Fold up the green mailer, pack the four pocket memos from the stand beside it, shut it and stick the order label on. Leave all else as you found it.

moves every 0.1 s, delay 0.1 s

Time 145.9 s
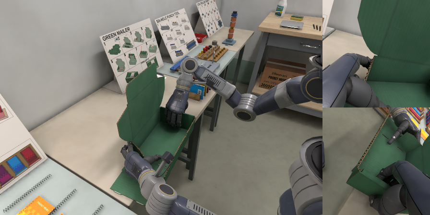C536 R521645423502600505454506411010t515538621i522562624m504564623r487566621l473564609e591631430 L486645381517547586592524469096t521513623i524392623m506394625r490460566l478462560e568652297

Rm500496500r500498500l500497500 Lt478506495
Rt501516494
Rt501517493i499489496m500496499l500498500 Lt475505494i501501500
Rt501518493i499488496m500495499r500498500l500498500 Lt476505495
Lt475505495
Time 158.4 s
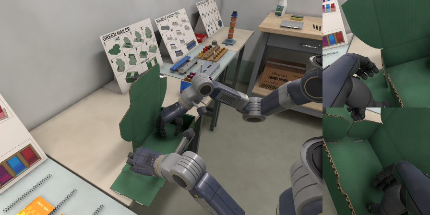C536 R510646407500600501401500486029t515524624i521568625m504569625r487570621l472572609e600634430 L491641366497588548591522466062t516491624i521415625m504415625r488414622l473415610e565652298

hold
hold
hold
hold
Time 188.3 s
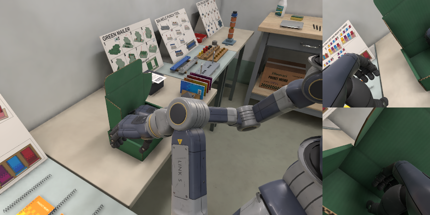C536 R476643412456587522422451539030t515524624i521569626m504569625r487570621l472572609e589637418 L481610357478597511587524456047t515484624i521423625m504423625r488422621l473420610e511625289

L501499500
R507497497t500493500i500507500m500507500r500507500l500507500
R517492491
R520484490500498499500
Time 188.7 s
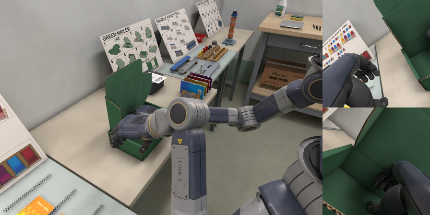C536 R478642411456587522422451539037t515521624i521572626m504573625r487573621l472576609e590637418 L481610357478597511587524456047t515484624i521423625m504423625r488422621l473420610e511625289

R514474494502494497500
R510466499503489495500i500501500e493486518
R512461503503486494500e492482524
R516462507503485494500e496481525
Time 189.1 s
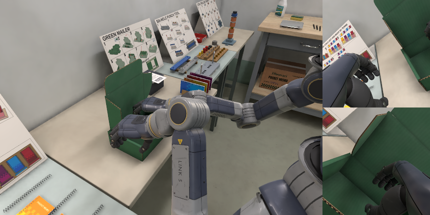C536 R484630409458589519416454528044t515518624i521576626m504576625r487577621l472579609e590635421 L481610357478597511587524456047t515484624i521423625m504423625r488422621l473420610e511625289

R518467511503484494500
R520473517504484493500
R523479522504484493500
R525484526503483493500
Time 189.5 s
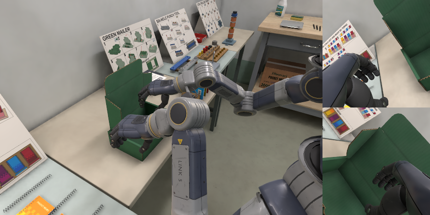C536 R492617414463592515407462504044t515517624i521576626m504576625r487577621l472579609e590628432 L481610357478597511587524456047t515484624i521423625m504423625r488422621l473420610e511625289

R527489530503483493500
R529492535503484494500
R531495538503484494500
R531499540503485493500
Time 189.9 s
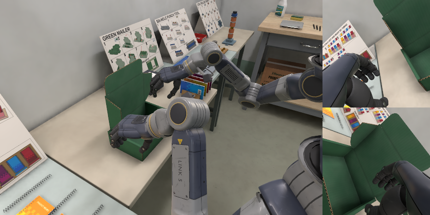C536 R505612428469594511406472479044t515517624i521576626m504576625r487577621l472579609e599623441 L481610357478597511587524456047t515484624i521423625m504423625r488422621l473420610e511625289

R531500541503485493500e521489516
R530502541503485494500e519488515
R530503541504485494500
R530505540504485494500
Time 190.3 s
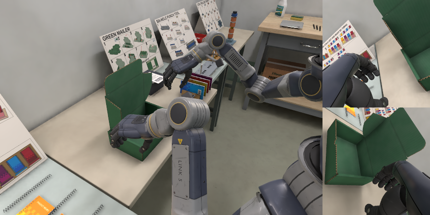C536 R518613446476596510411482457044t515517624i521576626m504576625r487577621l472579609e609619448 L481610357478597511587524456047t515484624i521423625m504423625r488422621l473420610e511625289

R529506540503485494500
R528507540504485493500
R527508539504485493500
R525509535504484493500
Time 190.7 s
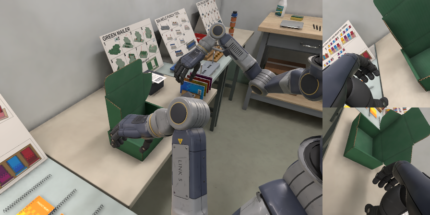C536 R531616464483598510423493437044t515517624i521576626m504576625r487577621l472579609e613614452 L481610357478597511587524456047t515484624i521423625m504423625r488422621l473420610e511625289

R521509529504484494500
R516510521504484494500e497481508
R510511513504484493500e493481507
R505509507504488494500
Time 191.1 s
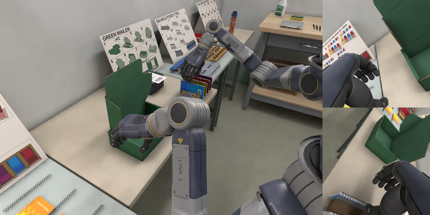C536 R540621476489599511440503420044t515517624i521576626m504576625r487577621l472579609e614606456 L481610357478597511587524456047t515484624i521423625m504423625r488422621l473420610e511625289

R502504502
hold
R501499499500500500500
hold
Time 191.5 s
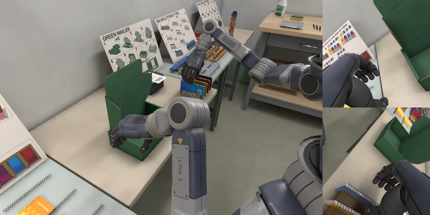C536 R541623477492599513447507416044t515517624i521576626m504576625r487577621l472579609e612603457 L481610357478597511587524456047t515484624i521423625m504423625r488422621l473420610e511625289

hold
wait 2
R500499498
hold
R500499498
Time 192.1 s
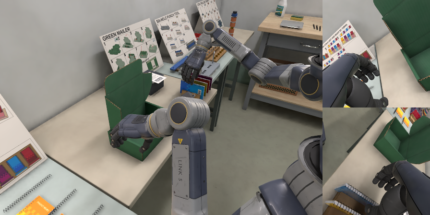C536 R541623477492599513447507416044t515517624i521576626m504576625r487577621l472579609e612603457 L481610357478597511587524456047t515484624i521423625m504423625r488422621l473420610e511625289

hold
hold
R501506500t500504500i500495500m500495500r500496500l500496500
R501512501t500505500i500494500r500495500l500495500
R502515502t500505500i500494500m500495500l500495500
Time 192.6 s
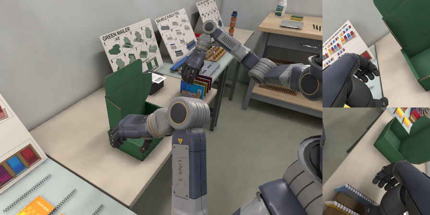C536 R541624477492599513447507416042t515518624i521575626m504575625r487576621l472578609e612604457 L481610357478597511587524456047t515484624i521423625m504423625r488422621l473420610e511625289

R502514502t500504500i500494500m500495500r500495500l500495500
R502514501t500504500i500494500m500495500r500495500l500495500
R502513500501499500500t500504500i500494500m500495500r500495500l500495500
R502508500t500504500i500494500m500495500r500495500l500495500
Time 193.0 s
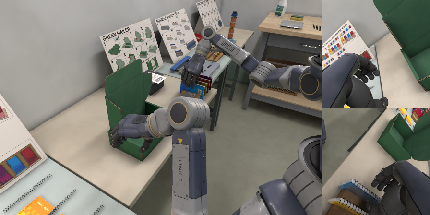C536 R541631478492599513447507416029t515524624i521567626m504568625r487569621l472571609e613607456 L481610357478597511587524456047t515484624i521423625m504423625r488422621l473420610e511625289

R501502500t500504500i500494500m500495500r500496500l500495500
R501499500t500505500i500493500m500495500r500495500l500495500
R501499500t500505500i500493500m500494500r500495500l500495500
R501499500t500505500i500493500m500494500r500495500l500495500
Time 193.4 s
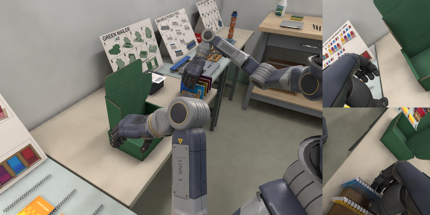C536 R542633478492599514447508415017t515529624i521559626m504562626r487563621l472565609e613608455 L481610357478597511587524456047t515484624i521423625m504423625r488422621l473420610e511625289

R501499500t500505500i500493500m500494500r500495500l500495500
Rt500505500m500494500r500495500l500495500
R501497500t500505500m500494500r500495500l500495500
R501486500t500504498i500495498m500499499r500490500l500490500
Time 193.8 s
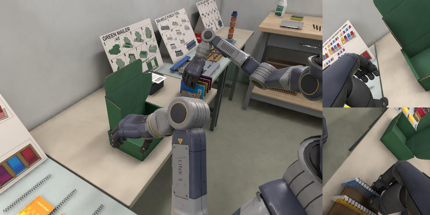C536 R542633479492599514447507415005t515534625i521552626m504555626r487557621l472558609e613608455 L481610357478597511587524456047t515484624i521423625m504423625r488422621l473420610e511625289

R500475498t501511496i499492497m500499498l500492500
R498469494504500499500t502517493i499489496m501498497
R493469488507501496500t502520493i499492497r501497499e496478507
R485472479509501494500r501496498e493472508
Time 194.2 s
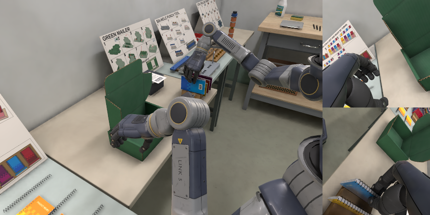C536 R541624478493598516447510416002t515534624i521549625m504552624r487549622l472549609e612604457 L481610357478597511587524456047t515484624i521423625m504423625r488422621l473420610e511625289

R479476472509500494500e488471506
R473481465508500495500t502518494e481475502
R470485461508500495500e473481497
R468489459508500496500e467485493
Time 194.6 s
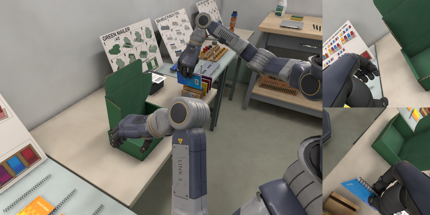C536 R533614468502596528448525418001t515534624i521550626m505551623r487549622l472549609e607592459 L481610357478597511587524456047t515484624i521423625m504423625r488422621l473420610e511625289

R468492459507500497500e465487490
R468496459506500497500e464488487
R467498459505500497500e461489483
R467499459505500497500e463490480
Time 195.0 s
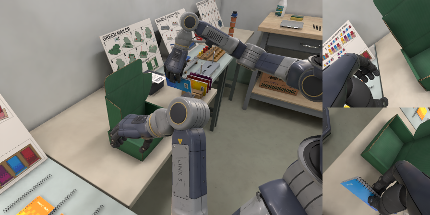C536 R518610451508592539450537422001t515534624i521550626m505551623r487549622l472549609e592586455 L481610357478597511587524456047t515484624i521423625m504423625r488422621l473420610e511625289

R468500459505500498500e462489477
R468501460505500498500e462489473
R469503460505500498500e463489470
R472504463506500497500
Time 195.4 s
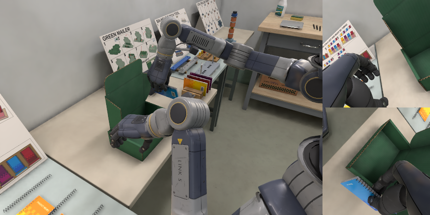C536 R503610433512588545452545425001t515534624i521550626m505551623r487549622l472549609e576581446 L481610357478597511587524456047t515484624i521423625m504423625r488422621l473420610e511625289

R477506468507500496500
R483513472508500496500
R487522477510500495500
R490533483510500494500
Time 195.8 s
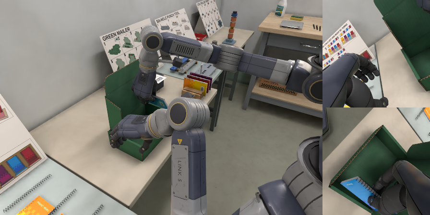C536 R492614419518582554455556430001t515534624i521550626m505551623r487549622l472549609e562577432 L481610357478597511587524456047t515484624i521423625m504423625r488422621l473420610e511625289

R493540487510499494500
R497541493509499495500
R499537497508500496500e493512482
R500528498507500497500e493508483
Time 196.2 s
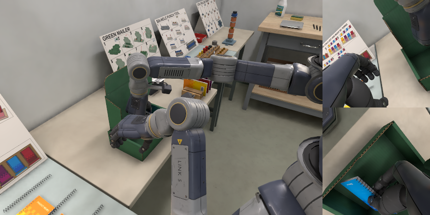C536 R489630414525571566462570439001t515534624i521550626m505551623r487549622l472549609e555583420 L481610357478597511587524456047t515484624i521423625m504423625r488422621l473420610e511625289

R500518497507500497500e493505481
R501508498
hold
hold
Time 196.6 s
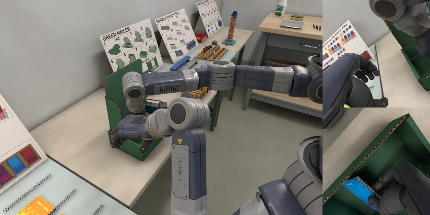C536 R488639413529563572465577446001t515534624i521550626m505551623r487549622l472549609e553585414 L481610357478597511587524456047t515484624i521423625m504423625r488422621l473420610e511625289

hold
hold
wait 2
R502500501
Rt501518494m500499500r501496498
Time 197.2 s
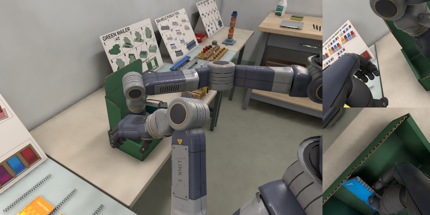C536 R488639413528564572465577446001t515535624i521550626m505551623r487549622l472549609e553585414 L481610357478597511587524456047t515484624i521423625m504423625r488422621l473420610e511625289

hold
R502499500
hold
R501500499498500501500t500509498i500496499r501498499
R500503498493500504500t500500499i500501500m500501500r500500501
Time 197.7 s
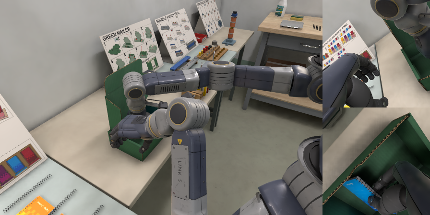C536 R488639413528564572465576446001t515534624i521550626m505551623r487548622l472549609e553585414 L481610357478597511587524456047t515484624i521423625m504423625r488422621l473420610e511625289

R500505497489500507500t500499500i500502501m500502500r500502500l500502500
R499506496488500508500t500498500i500503501m500503500r500503500l500503500
R498506495487500508500t500498499i500504500m500504500r500502499l500504500
R498506494487500507500t500494500i500514501m500509501r500510499l500512500
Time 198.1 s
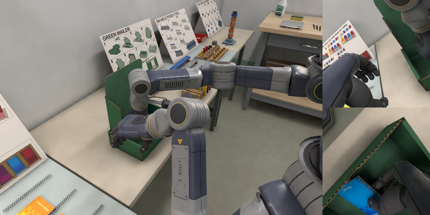C536 R487642411521577561458563435008t515530625i521553626m505553623r487552622l472551609e557588421 L481610357478597511587524456047t515484624i521423625m504423625r488422621l473420610e511625289

R498505495487500507500t501486499i500522499m500512501r500525499l500518500
R499504497487500508500t501481499i500524498m500515501r501526499l500521500
R500502498487500508500t500490499i500514498m500510500r502512499
R500503497488500508500t500499500i500510499m500510500r501505500l500510500e513512514
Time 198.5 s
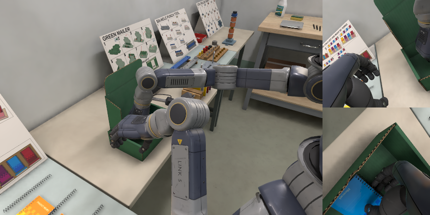C536 R485644409511589544452544424040t516514624i521570625m505568625r487576621l472572610e562594428 L481610357478597511587524456047t515484624i521423625m504423625r488422621l473420610e511625289

R499505497488500508500t500504501i500508501m499506501r500500501
R499505497487500508500i500509501r499501500
R502493498490500506500t500502500i501510501
R507472500495499503500i501511501m500501500
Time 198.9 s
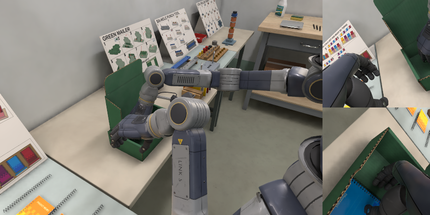C536 R484645407500596527447523418044t515516625i521574625m504576625r487577622l473579610e568600433 L481610357478597511587524456047t515484624i521423625m504423625r488422621l473420610e511625289

R511457503498499501500i500502501
R515457507499500501500i500496501e505483513
R518463513499500501500i500495500e510485516
R521470520498500500500
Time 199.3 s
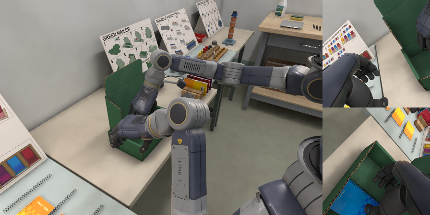C536 R489628409497597524447519417045t515517624i521579626m504576625r487577621l473579610e571596438 L481610357478597511587524456047t515484624i521423625m504423625r488422621l473420610e511625289

R524476527498500500500
R528480534i500499500
R532485539499500500500
R533489541498499501500e530501520
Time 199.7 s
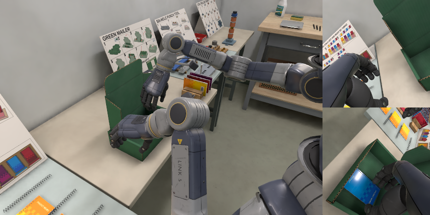C536 R500618422496598522447517417044t515517624i521576625m504576625r487577621l473579610e580594446 L481610357478597511587524456047t515484624i521423625m504423625r488422621l473420610e511625289

R533493542
R532495543499500500500
R532498544498500500500
R532499544e528502510
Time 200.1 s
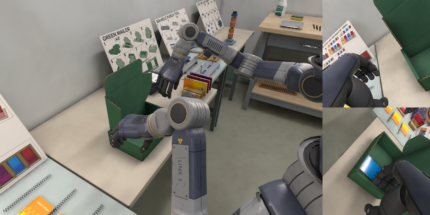C536 R514616440495598519448514416044t515517624i521576625m504576625r487577621l473579610e594596454 L481610357478597511587524456047t515484624i521423625m504423625r488422621l473420610e511625289

R532500544499500500500e527500509
R531501544499500500500e524500507
R531503543e522499506
R531504543499500500500e520498505
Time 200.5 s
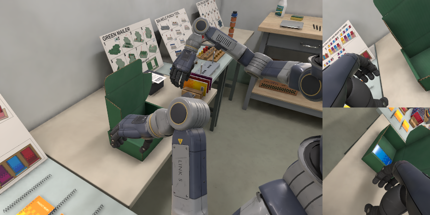C536 R528616460494598517448511415044t515517624i521576625m504576625r487577621l473579610e606597458 L481610357478597511587524456047t515484624i521423625m504423625r488422621l473420610e511625289

R530505544499500501500e517497504
R530506543499499501500e514496503
R526509537499499501500e511497502
R520513527498500501500e507500501
